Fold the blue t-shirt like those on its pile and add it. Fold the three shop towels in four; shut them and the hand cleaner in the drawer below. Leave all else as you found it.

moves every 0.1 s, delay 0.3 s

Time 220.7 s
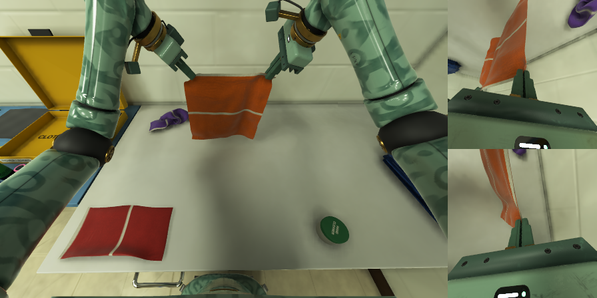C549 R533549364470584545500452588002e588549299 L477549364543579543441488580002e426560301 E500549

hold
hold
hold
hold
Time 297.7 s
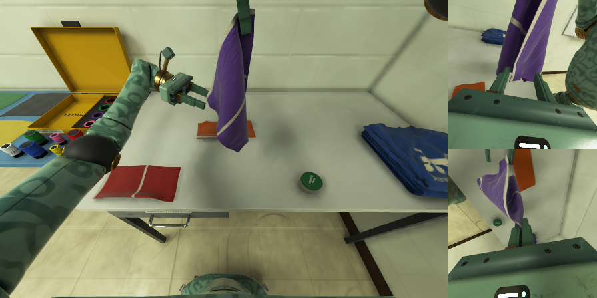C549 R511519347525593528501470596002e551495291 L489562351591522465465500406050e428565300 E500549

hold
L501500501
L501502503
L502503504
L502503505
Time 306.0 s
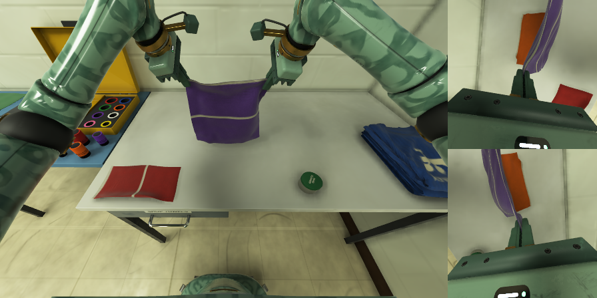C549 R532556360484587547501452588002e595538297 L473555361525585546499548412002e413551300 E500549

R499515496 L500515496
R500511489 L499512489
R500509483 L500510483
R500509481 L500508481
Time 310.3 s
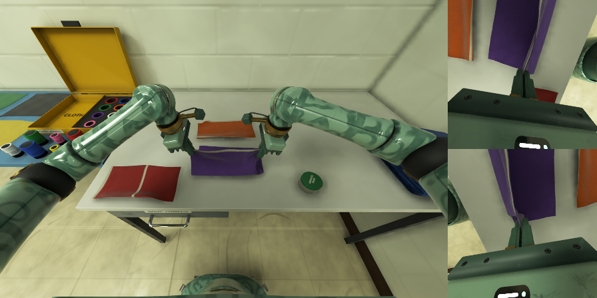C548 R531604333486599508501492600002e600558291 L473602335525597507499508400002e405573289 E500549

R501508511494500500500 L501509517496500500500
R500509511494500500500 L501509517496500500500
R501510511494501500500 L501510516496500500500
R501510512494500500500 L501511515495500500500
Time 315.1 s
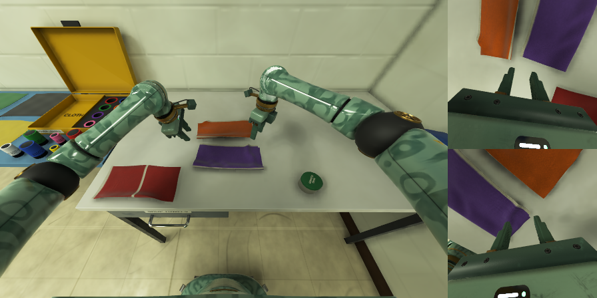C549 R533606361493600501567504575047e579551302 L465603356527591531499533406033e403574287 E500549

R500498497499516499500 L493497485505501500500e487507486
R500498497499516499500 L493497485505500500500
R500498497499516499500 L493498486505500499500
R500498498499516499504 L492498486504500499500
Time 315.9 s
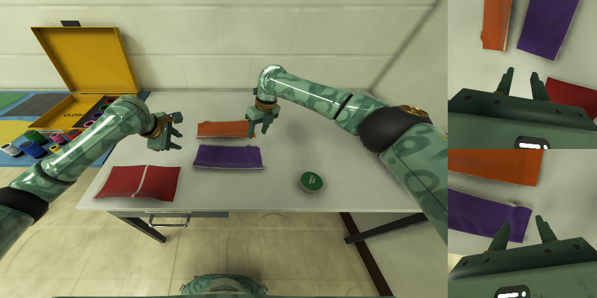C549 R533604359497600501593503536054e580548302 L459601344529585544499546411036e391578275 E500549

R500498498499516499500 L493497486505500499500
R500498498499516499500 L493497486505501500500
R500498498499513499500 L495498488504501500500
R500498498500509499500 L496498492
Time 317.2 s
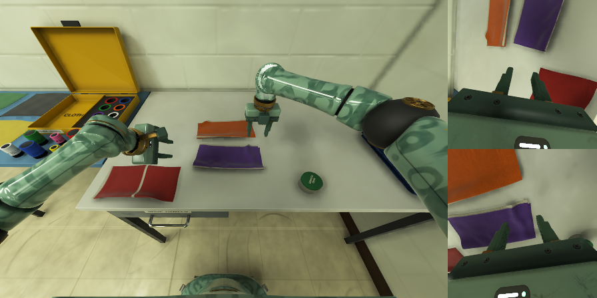C548 R533603358500600500600500499057e579545303 L454599335531579553499556417039e382578264 E500549

B515515499
B518518499
B520520499
B522522499
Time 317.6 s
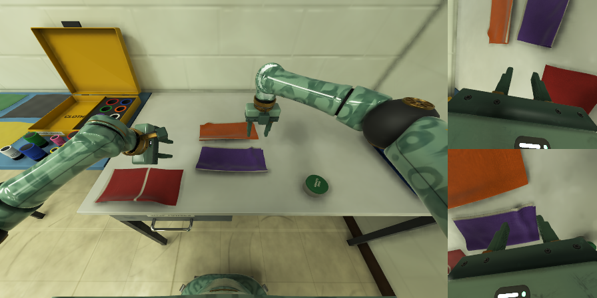C548 R533603358500600500600500499057e579545303 L454599335531579553499556417039e382578264 E500549

B523523500
B524524499
B524524499
B523523499
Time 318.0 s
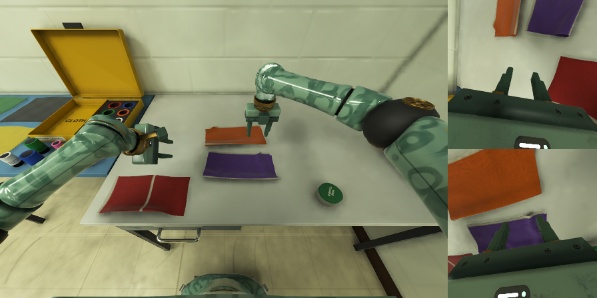C549 R533603358500600500600500499057e579545302 L454599335531579553499556417039e382578264 E500549

B522521500
B520519499
B517517499
B514515499
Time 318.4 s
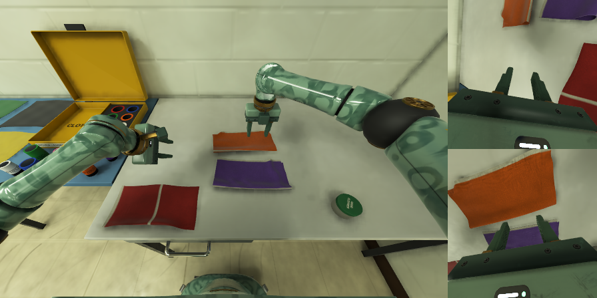C549 R533603358500600500600500499057e579545302 L454599335531579553499556417039e382578264 E500549

B511512500
B508508500
hold
hold
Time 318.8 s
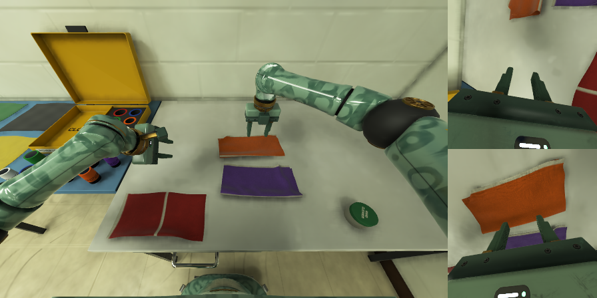C549 R533603358500600500600500499057e579545302 L454599335531579553499556417039e382578264 E500549

R501499499
hold
hold
hold
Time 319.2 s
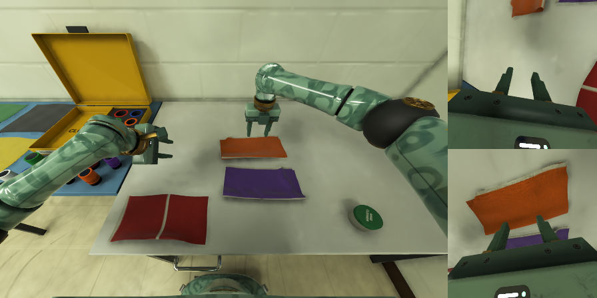C548 R533603358500600500600500499057e579545303 L454599335531579553499556417039e382578264 E500549

hold
R499505500
R498512501500499500500
R497521501500498500500
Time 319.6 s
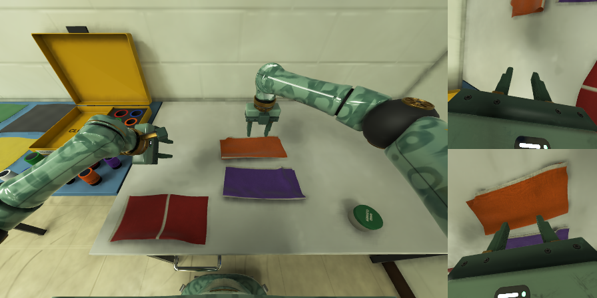C548 R533603358500600500600500499057e579545302 L454599335531579553499556417039e382578264 E500549

R497525501500497500500
R496528502500497500500
R496527502501497500500
R497523501
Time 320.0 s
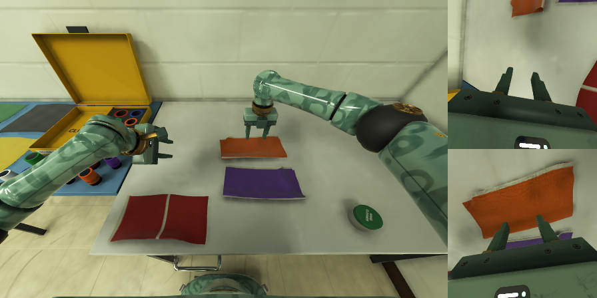C548 R532611358500600499600500501057e577550302 L454599335531579553499556417039e382578264 E500549

R498517501
R499508501500499500500
hold
hold
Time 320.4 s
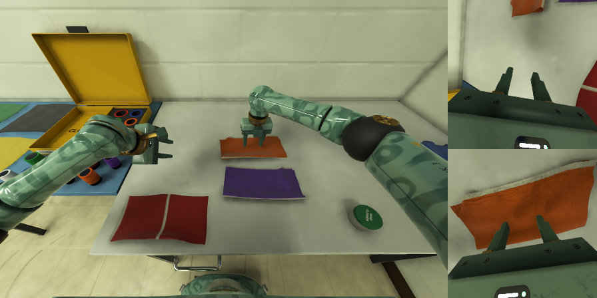C549 R531621359500600500600500504057e573555302 L454599335531579553499556417039e382578264 E500549

hold
R500500499
R500501500
R500502500
R500503500
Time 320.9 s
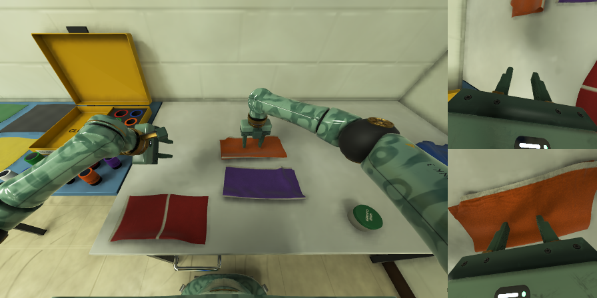C549 R530622359500600500600500505057e573556302 L454599335531579553499556417039e382578264 E500549

R500503499
R500503499
R500503500
R500504500
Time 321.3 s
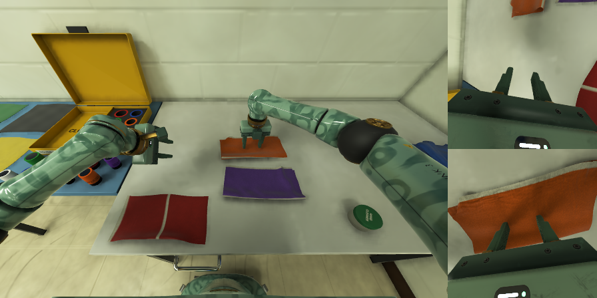C549 R530623359500600500600500505057e573556302 L454599335531579553499556417039e382578264 E500549

R500504500501500501500
R500504499
R500503499
R500499500
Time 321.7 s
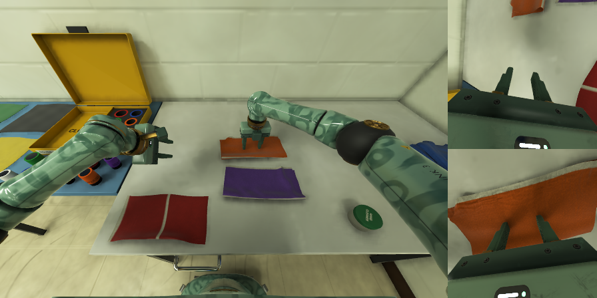C549 R530625360500600500600500504057e572557302 L454599335531579553499556417039e382578264 E500549

hold
hold
R500500499
hold
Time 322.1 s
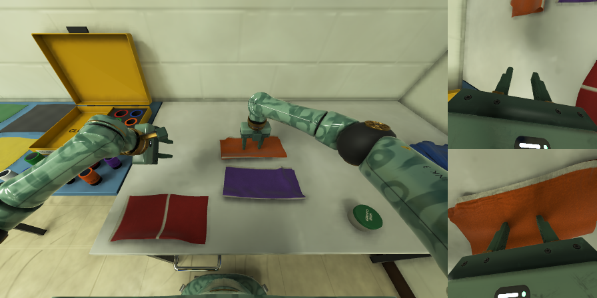C549 R530625360499600501600501504057e573557302 L454599335531579553499556417039e382578264 E500549

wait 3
R500501499
R500502499
R500503499
R500504499
hold
R500503499499500500490
R500503499499500500490
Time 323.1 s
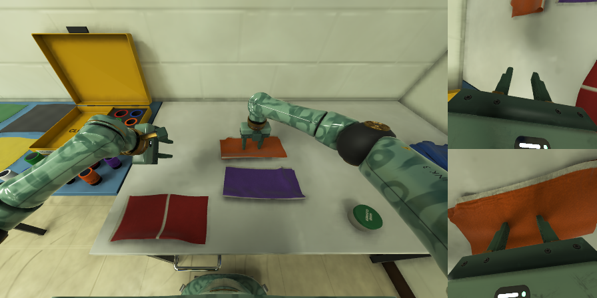C548 R530625360499600501600501504057e573558302 L454599335531579553499556417039e382578264 E500549

hold
R500503499500500500503
R500503499500500500495
hold
hold
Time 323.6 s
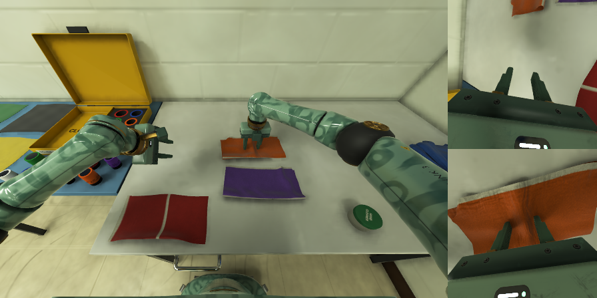C548 R530625360499600500600501504050e572558302 L454599335531579553499556417039e382578264 E500549

hold
R501503500500500500490
R501503500500500500490
R501503499500500499503
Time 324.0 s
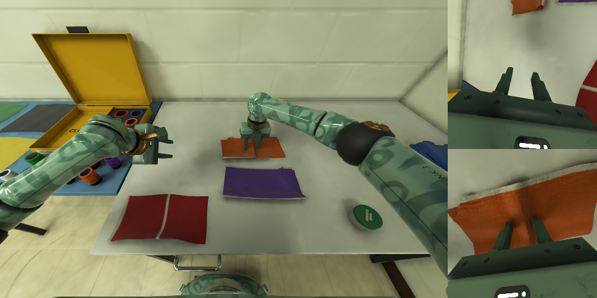C548 R530625360499600500600501504043e572558302 L454599335531579553499556417039e382578264 E500549

hold
R500503499500500500490
R500503499500500500490
hold
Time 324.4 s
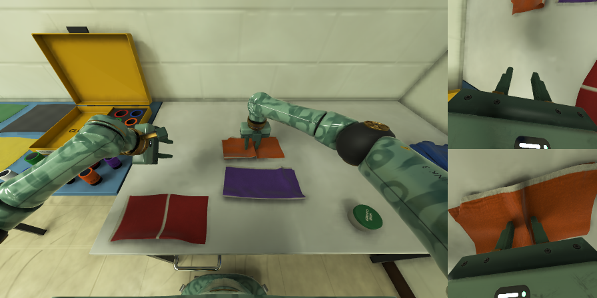C548 R530625360500600501600500504036e572558302 L454599335531579553499556417039e382578264 E500549

R500503500500500500503
R501503500500500500494
R501503499500500500490
hold
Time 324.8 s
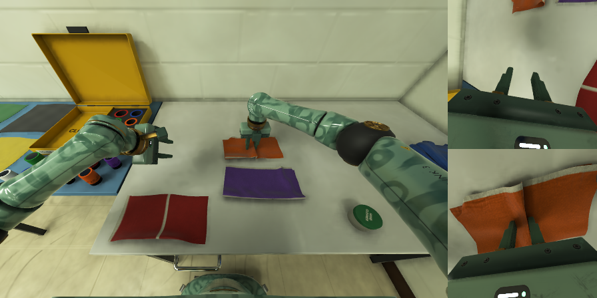C548 R530625360500600501600500504029e573558302 L454599335531579553499556417039e382578264 E500549

hold
R501503499499500500492
hold
R501503499500500499493
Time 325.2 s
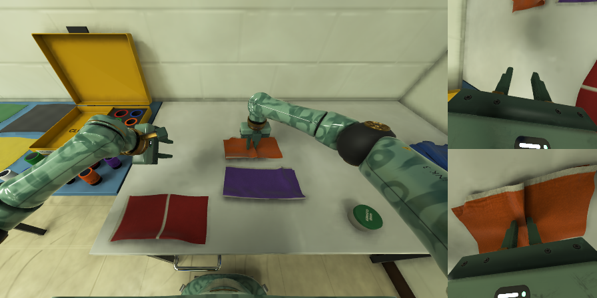C548 R530625360499600501600501504020e573558302 L454599335531579553499556417039e382578264 E500549

R501503499500500499493
R501505500500500500495
R500504500500500500495
R501504499
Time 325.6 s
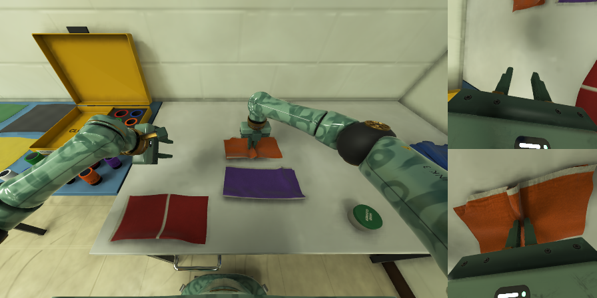C548 R530624360500600501600500504009e573557302 L454599335531579553499556417039e382578264 E500549

R501504499
R501503499
hold
hold
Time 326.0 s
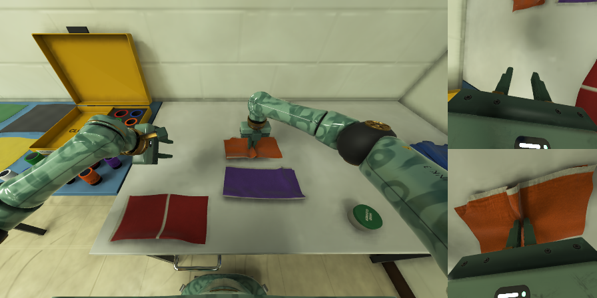C548 R530624360499600501600501504008e573557302 L454599335531579553499556417039e382578264 E500549

hold
R501496500
R501492499499500499500
R501485499
R501479499
R501474500
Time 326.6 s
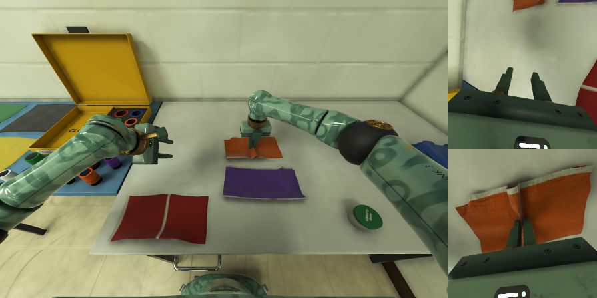C548 R530622360500600501600500504005e573556302 L454599335531579553499556417039e382578264 E500549

R500472500499500500500
R500472499
R500473498499500499490
R500474496
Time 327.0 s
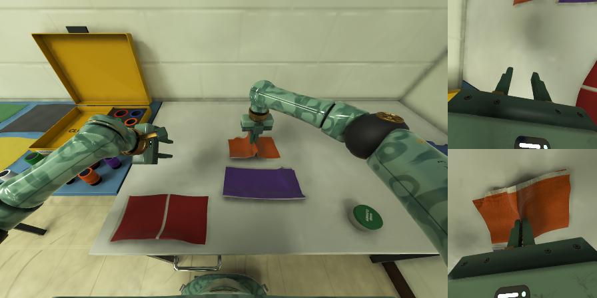C548 R530613360500600500600500505004e575551303 L454599335531579553499556417039e382578264 E500549

R499473496500500500500
R500474496
R501474496
R500474496
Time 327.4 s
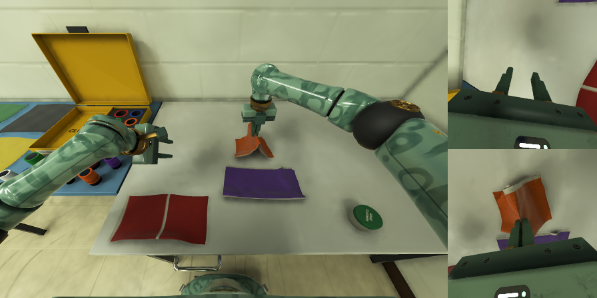C549 R530601358501600500600499505004e576545303 L454599335531579553499556417039e382578264 E500549

R500475496
R500479497
R500484498
R500492498
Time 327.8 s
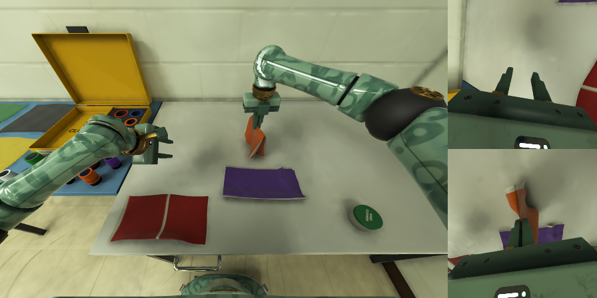C548 R530591357501600500600499505004e578539303 L454599335531579553499556417039e382578264 E500549

R500497499
hold
hold
hold
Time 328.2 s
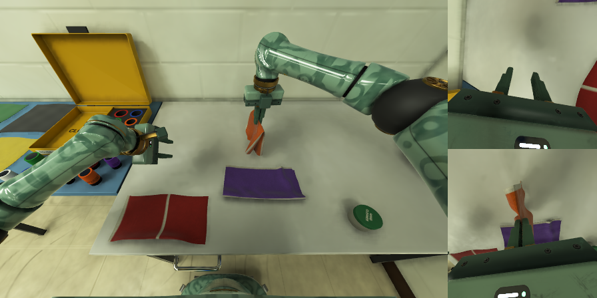C549 R530587356501600499600499505004e578537303 L454599335531579553499556417039e382578264 E500549

hold
hold
hold
hold
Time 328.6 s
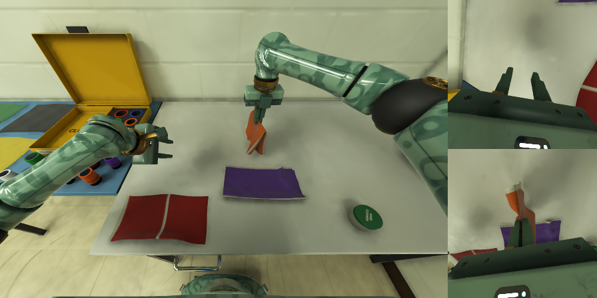C549 R530587356501600499600499505004e578537303 L454599335531579553499556417039e382578264 E500549

hold
hold
hold
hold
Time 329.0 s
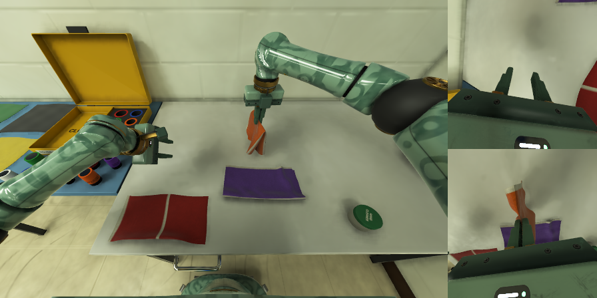C549 R530587356501600499600499505004e578537303 L454599335531579553499556417039e382578264 E500549

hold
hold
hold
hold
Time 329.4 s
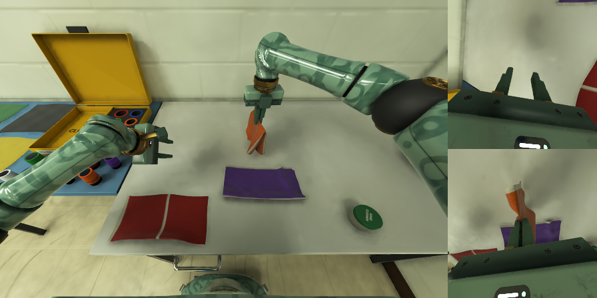C549 R530587356501600499600499505004e578537303 L454599335531579553499556417039e382578264 E500549

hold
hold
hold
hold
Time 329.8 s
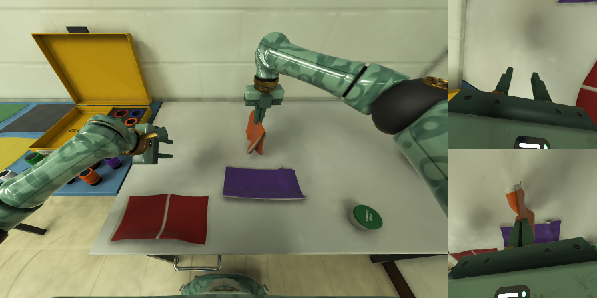C549 R530587356501600499600499505004e578537303 L454599335531579553499556417039e382578264 E500549

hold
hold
R500493492
R501486485
R502483482500501501500
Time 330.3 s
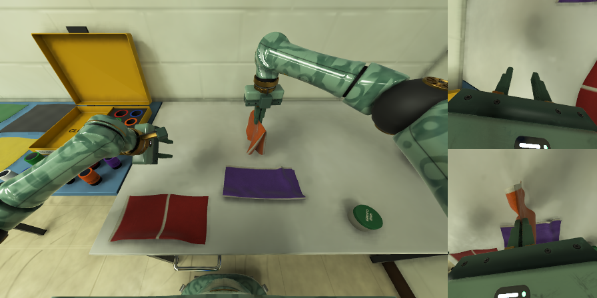C549 R530587357501600499600499505004e578537303 L454599335531579553499556417039e382578264 E500549

R502484482
R501490489
R500496495500500500500
hold
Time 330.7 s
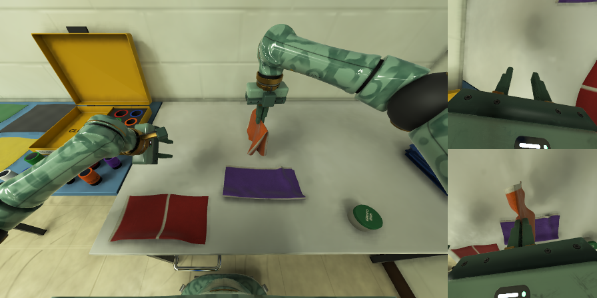C548 R531581350500600500600500504004e584533301 L454599335531579553499556417039e382578264 E500549

hold
hold
hold
B497500502
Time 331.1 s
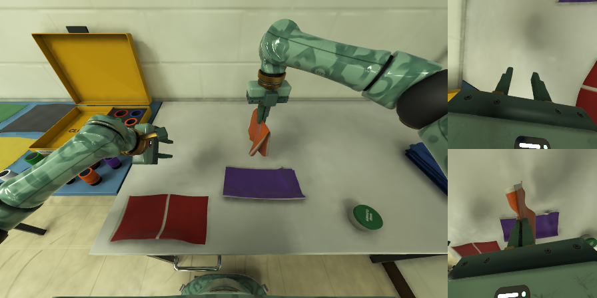C549 R531580349500600500600500504004e584532301 L454599335531579553499556417039e382578264 E500549

B489499507
B476497516
B463496525
B451494533
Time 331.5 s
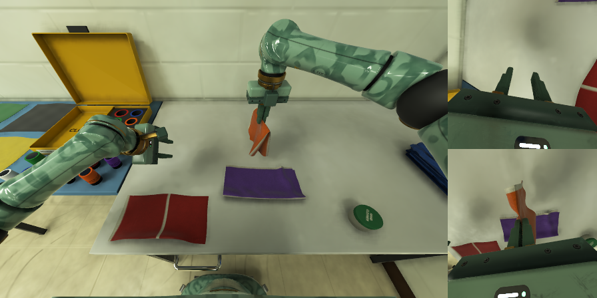C549 R531580349500600500600500504004e584532300 L454599335531579553499556417039e382578263 E500549

B443493538
B438492541
B435492543
B437492542
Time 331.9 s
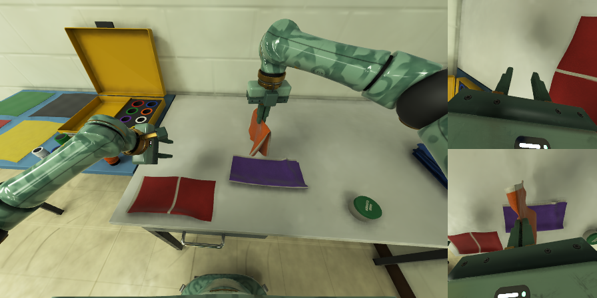C549 R531580349500600500600500504004e584532301 L454599335531579553499556417039e382578264 E500549

B442493539
B448494534
B460496526
B473498518
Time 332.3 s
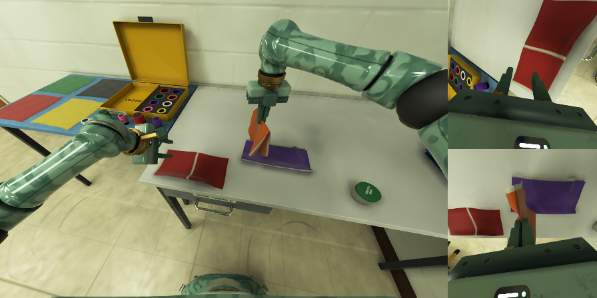C548 R531580349500600500600500504004e584532301 L454599335531579553499556417039e382578264 E500549

B487499509
hold
hold
hold
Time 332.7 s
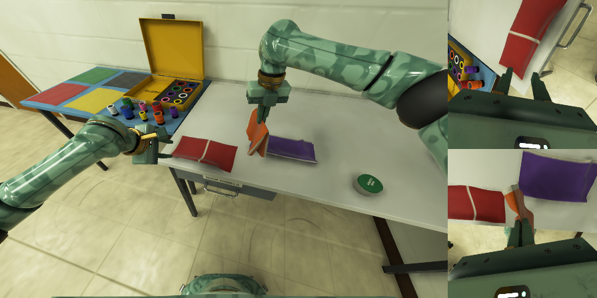C548 R531580349500600500600500504004e585532302 L454599336531579554499557418039e382578264 E500549

hold
hold
hold
hold
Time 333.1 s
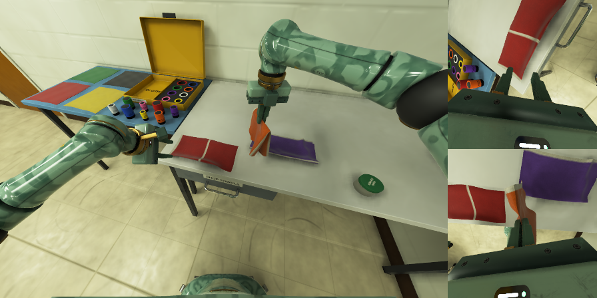C548 R531580349500600500600500504004e584532301 L454599335531579553499556417039e382578264 E500549

hold
hold
hold
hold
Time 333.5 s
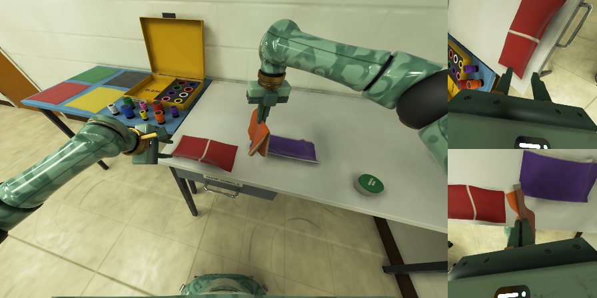C548 R531580349500600500600500504004e584532301 L454599335531579553499556417039e382578264 E500549

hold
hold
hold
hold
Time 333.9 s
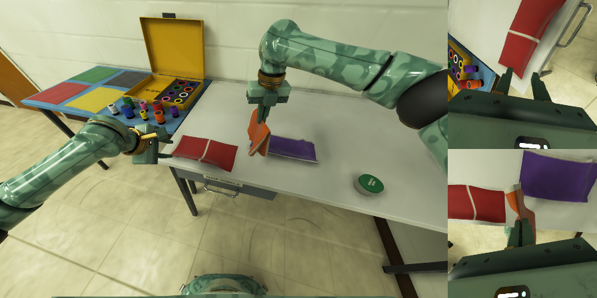C549 R531580349500600500600500504004e584532301 L454599335531579553499556417039e382578264 E500549

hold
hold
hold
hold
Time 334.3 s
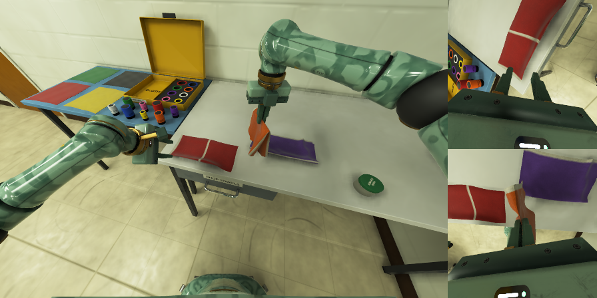C549 R531580349500600500600500504004e584532301 L454599335531579553499556417039e382578264 E500549

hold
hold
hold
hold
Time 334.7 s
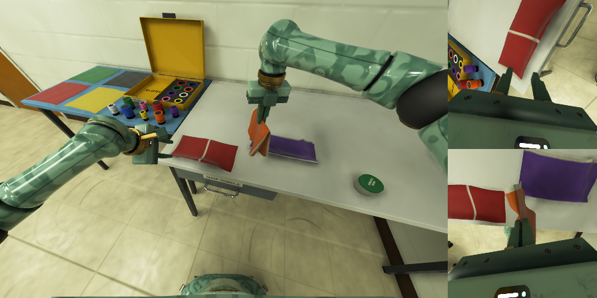C549 R531580349500600500600500504004e584532301 L454599335531579553499556417039e382578264 E500549

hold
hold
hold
L506505495502503500500
L512512489504506500497
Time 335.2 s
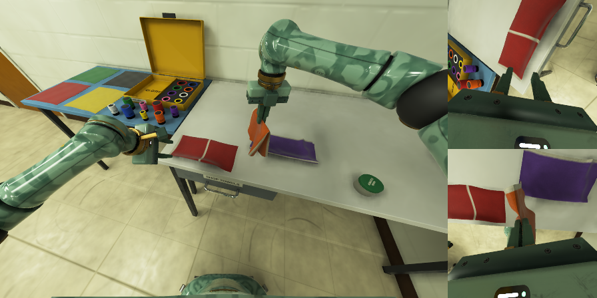C549 R531580349500600500600500504004e584532301 L454599335531579553499556417039e382578264 E500549

L520520482507509499500
L525525479509511499497
L529528476510513499500
L528528476510513498500
